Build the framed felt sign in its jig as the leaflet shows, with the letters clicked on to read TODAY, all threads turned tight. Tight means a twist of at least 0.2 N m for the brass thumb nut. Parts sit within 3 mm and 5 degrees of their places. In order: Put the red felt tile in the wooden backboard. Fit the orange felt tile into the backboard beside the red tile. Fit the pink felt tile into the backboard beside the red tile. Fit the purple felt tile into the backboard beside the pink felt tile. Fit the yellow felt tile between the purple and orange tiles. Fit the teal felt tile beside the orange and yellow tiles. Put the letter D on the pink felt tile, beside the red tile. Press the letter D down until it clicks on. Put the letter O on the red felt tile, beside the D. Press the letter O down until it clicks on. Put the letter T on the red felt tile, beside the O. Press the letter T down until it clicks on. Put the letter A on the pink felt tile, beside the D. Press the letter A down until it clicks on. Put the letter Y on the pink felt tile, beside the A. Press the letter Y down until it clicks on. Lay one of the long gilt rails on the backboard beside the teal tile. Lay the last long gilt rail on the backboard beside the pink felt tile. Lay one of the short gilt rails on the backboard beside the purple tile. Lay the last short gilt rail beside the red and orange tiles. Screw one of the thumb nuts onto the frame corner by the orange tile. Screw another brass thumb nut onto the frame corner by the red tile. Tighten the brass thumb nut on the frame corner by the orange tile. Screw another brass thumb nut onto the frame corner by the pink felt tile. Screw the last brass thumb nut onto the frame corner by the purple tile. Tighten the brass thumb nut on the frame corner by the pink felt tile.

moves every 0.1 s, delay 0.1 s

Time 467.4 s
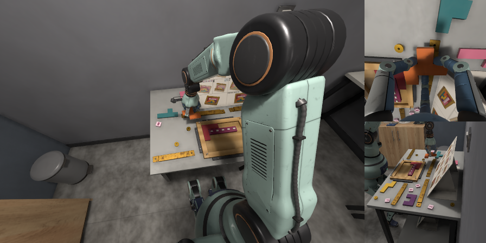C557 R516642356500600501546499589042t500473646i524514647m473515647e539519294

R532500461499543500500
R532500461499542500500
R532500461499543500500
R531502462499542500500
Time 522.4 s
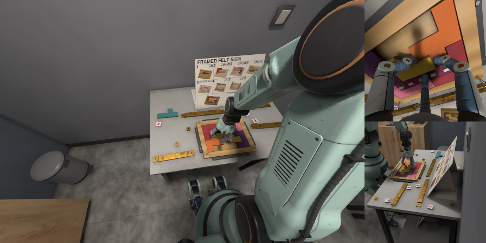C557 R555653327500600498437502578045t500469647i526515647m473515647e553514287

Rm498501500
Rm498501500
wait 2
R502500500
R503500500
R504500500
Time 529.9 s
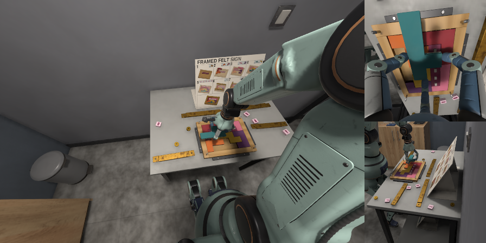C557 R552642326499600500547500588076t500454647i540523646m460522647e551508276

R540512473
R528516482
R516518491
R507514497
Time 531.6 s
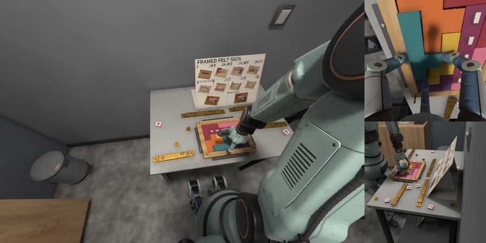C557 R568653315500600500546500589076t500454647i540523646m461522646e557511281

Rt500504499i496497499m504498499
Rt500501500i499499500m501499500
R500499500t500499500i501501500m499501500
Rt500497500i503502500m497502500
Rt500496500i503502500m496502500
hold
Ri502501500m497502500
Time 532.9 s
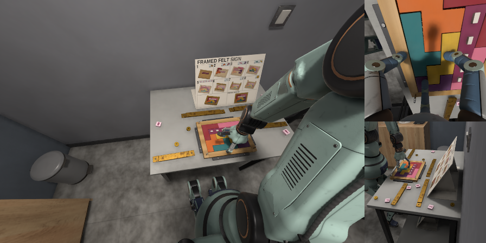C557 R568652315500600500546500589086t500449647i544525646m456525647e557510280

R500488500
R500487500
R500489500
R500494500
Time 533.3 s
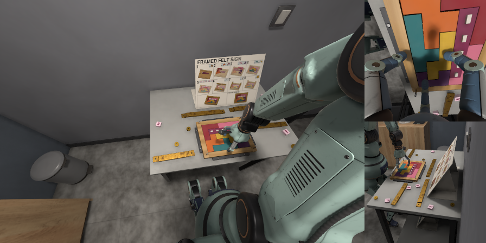C557 R568647315500600500546500589086t500449647i544525646m456525647e556508274

hold
hold
R500500500
R501499501t500506500i494497500m505497500
R504493505500499500500t500512500i489494500m511494500
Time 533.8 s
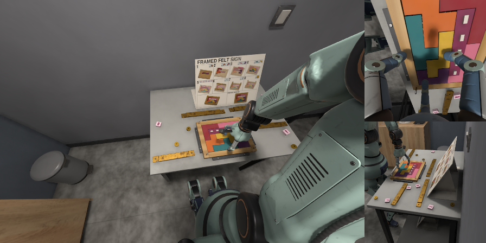C557 R568646315500600500546500589086t500449647i544525646m456525647e555507274

R509487512500496500500t500512500
R518487524500492500500t500512500i490494500m511494500
R527491536500488500500t500502500i497499500m503499500
R533496544500486500500t500506498i492496498m508496498
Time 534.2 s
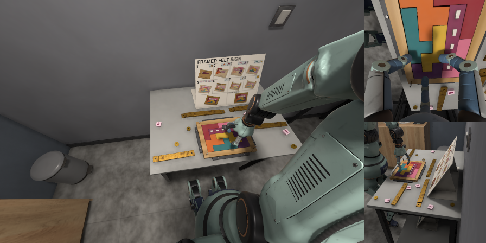C557 R572641321500600500540500591061t500462647i533519646m467519647e556507274

R535499546500485500500t500501500i499500500m501500500
R536500548500483499500t500505499i496497499m505497499
R536500548500483499500t500502501i499499501m501499501
R536501548501483499500t500502500i497498500m503498500
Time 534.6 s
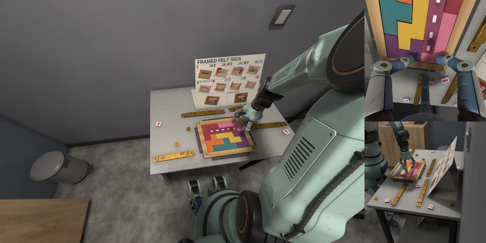C557 R587640341499600499518501598051t500466646i529517646m471517646e563514287

R535504547501484499500i500500501m500500501
R531511542501486499500
R527517536501488499500
R517520522501492499500
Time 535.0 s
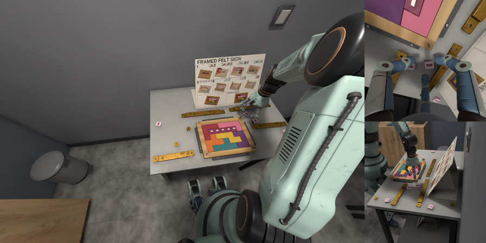C557 R602643361499600499494501600048t500468646i528516646m473516647e572526300

R508520510501496499500
R502513503
hold
hold
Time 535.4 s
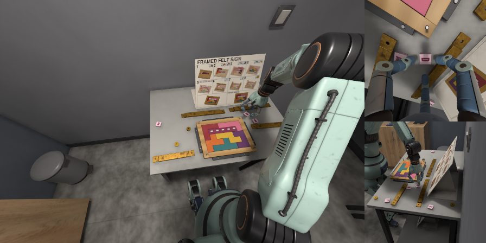C557 R607650367500600500486500599048t500468646i528516647m473516647e576533307

R499500500500500500500
hold
hold
R500504500
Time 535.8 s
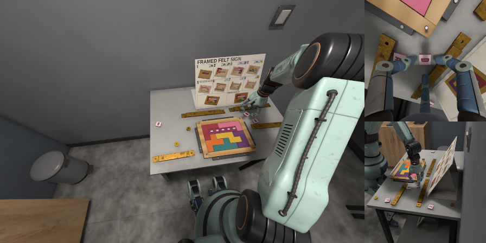C557 R607650367500600500486500599048t500468646i528516647m473516647e576533307

R500509500
R500513500
R500514500
R500513499
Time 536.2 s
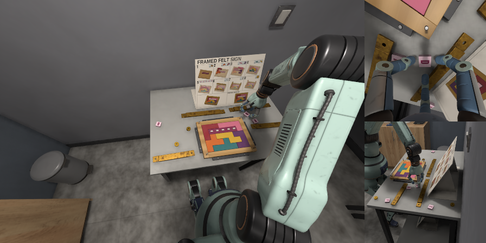C557 R607654367500600500486500599048t500468646i528516647m473516647e577535308

R500510500
R500506500
hold
hold
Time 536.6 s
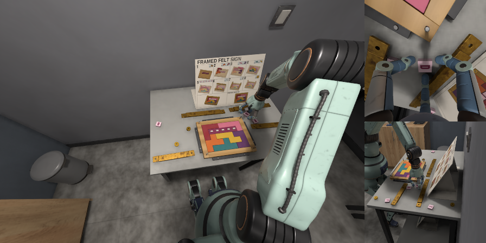C557 R607658367500600500486500599048t500468646i528516647m473516647e578537310

hold
Rt500511501i490494500m511494500
hold
Rt500512500i489494500m511493500
Rt500502499i498498499m502498499
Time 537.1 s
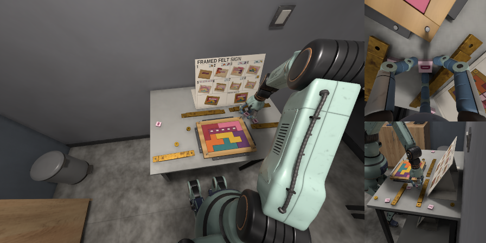C557 R607658367500600500486500599033t500476647i522513647m479512647e578537310

Rt500505497i494495496m505497496
Rt500508495i489493494m509495494
R500496500t500506497i492495496m506497497
R500488500i493495497
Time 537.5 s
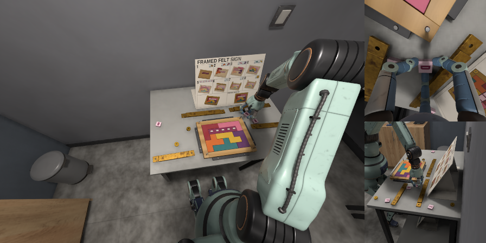C557 R607658367500600500486500599030t500477647i521512647m482511646e578537310

R496479497500502500500
R488471492500504500500
R476471484500507500500
R464479475500511501500i493494497
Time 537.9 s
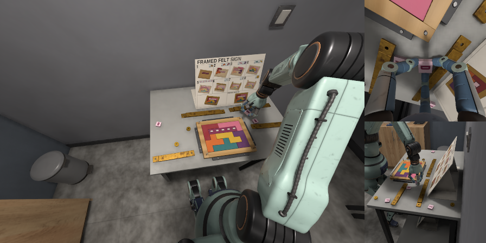C557 R604650365500600500489500599030t500477646i521513647m481511646e575531305

R456487470500514501500
R453494469499516500500t500507497i492493496m507497497
R454499469499516500500t500508497i491492495m508496497
R453501468499516501500i490492495m508496496
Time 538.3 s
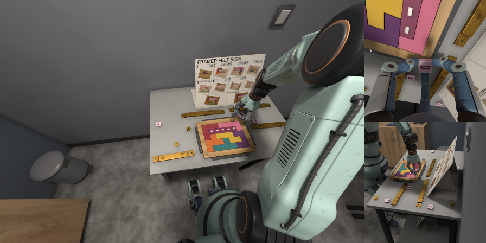C557 R584643352501600500513500599030t500477646i521512647m482511646e562518292

R456503470499514501500t500508497
R459506472500513501500
R468509478500511501500m507496497
R481512486499507501500
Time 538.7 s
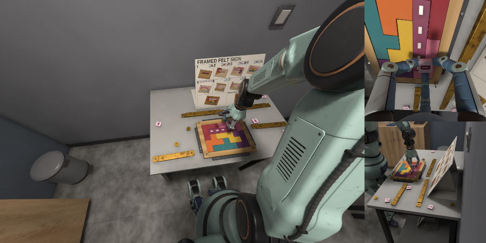C557 R567645340501600501531499595030t500477646i521512646m482511645e557514287

R490512493499504501500t500507497i492493496m505497498
R496509498t500506498i494494497m503498499
R499505500
R500503500
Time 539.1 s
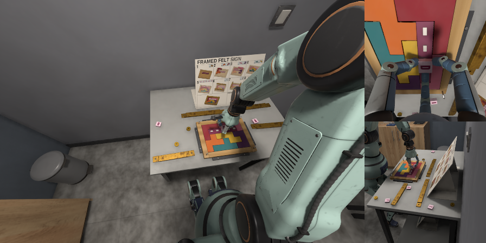C557 R562649336500600500538500592030t500476646i521512646m482511646e555514288

hold
hold
hold
R501502500
R501504500
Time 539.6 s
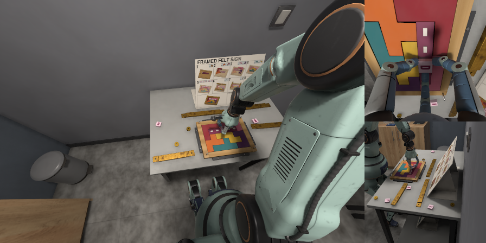C557 R562650336500600500538500593031t500476646i521512646m482511646e555515289

R500505500
R500505500
R500505500
R500504500
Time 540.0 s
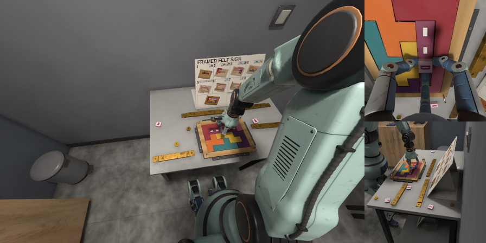C557 R562652336500600500538500593031t500476646i521512646m482511646e555516291

hold
hold
Rt500505498i495495497m502498499
Rt500502499i498498499m501499499
Rt500499500i501501500m499501500
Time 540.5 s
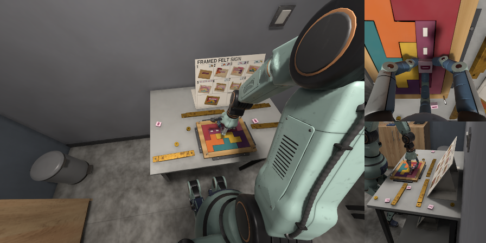C557 R562653336500600500538500593031t500476646i522512646m481511646e555516291

Rt500497500i503502500m497502500
Rt500495500i504502500m496503500
Rt500493500i506503500m491505501
Rt500495500i503502500m490506501
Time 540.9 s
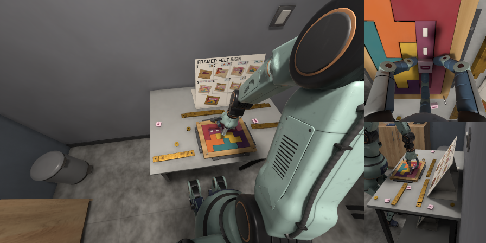C557 R562653336500600500538500593037t500472646i525514646m480512645e555516291

Rt500498500m489506502
R501500500m488507502
R501498500m488506502
R501495500m488507503
